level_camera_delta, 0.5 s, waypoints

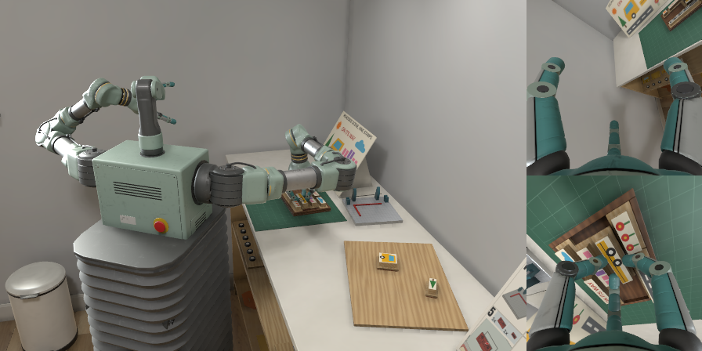R 135 809 1640, 9 100 3, -73 5 69, 26, tips 0 -20 146, 19 11 147, -19 11 146. L -360 481 1728, 74 37 56, 40 43 -81, 142, tips 0 82 147, 71 -41 147, -71 -41 147. Base. Camera 846, -1 40 92, 100 1 0

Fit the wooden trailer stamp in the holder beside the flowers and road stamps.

R502504500497500509485t500502499i496498498m502500499 L501500500 B500500500
